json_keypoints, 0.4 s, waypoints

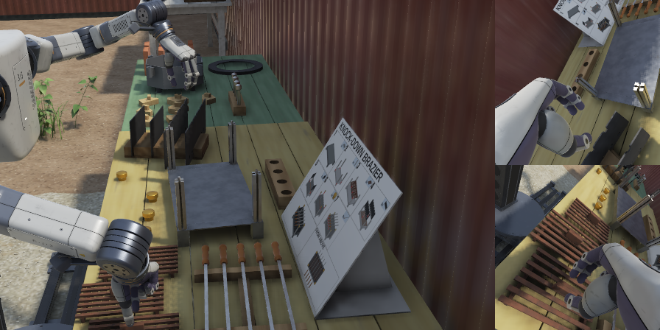R 388 -552 68, 0 0 -100, 0 100 0, 24, tips 15 27 124, 24 67 125, 6 66 125, -10 40 66, -21 39 59. L 507 264 266, 1 0 -100, -77 63 -1, 37, tips 15 -21 125, 24 -73 126, 7 -73 125, -10 -40 66, -21 -40 59. Base. Camera 501 -1454 732, 11 91 -39, 99 -12 -2
{"right": {"points": [388.1, -552.1, 188.0, 387.5, -574.1, 68.0, 387.5, -530.2, 68.0], "thumb": [14.9, 27.4, 124.5], "index": [23.7, 66.5, 125.3], "middle": [6.1, 66.1, 125.3], "ring": [-9.9, 40.2, 66.1], "little": [-21.4, 39.1, 59.4]}, "left": {"points": [506.0, 264.3, 385.8, 484.8, 282.0, 265.5, 528.8, 245.9, 266.0], "thumb": [14.6, -20.7, 124.6], "index": [23.9, -72.7, 125.7], "middle": [6.5, -72.6, 125.4], "ring": [-9.8, -39.9, 66.0], "little": [-21.1, -39.5, 59.3]}, "base": [0.0, 0.0, 0.000]}

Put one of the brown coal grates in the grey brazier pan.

{"right": {"points": [388.2, -552.1, 188.0, 387.6, -573.8, 68.0, 387.6, -530.5, 68.0], "index": [23.2, 66.6, 125.7], "middle": [6.1, 66.2, 125.4], "ring": [-9.9, 40.2, 66.2], "little": [-20.9, 39.0, 59.1]}, "left": {"points": [520.1, 301.9, 412.5, 494.5, 313.5, 292.5, 546.1, 289.4, 292.6], "thumb": [14.8, -20.3, 124.6], "index": [23.9, -73.5, 125.7], "middle": [6.5, -73.2, 125.4], "ring": [-9.9, -39.9, 66.0], "little": [-21.3, -39.6, 59.1]}, "base": [0.0, -0.2, 0.000]}
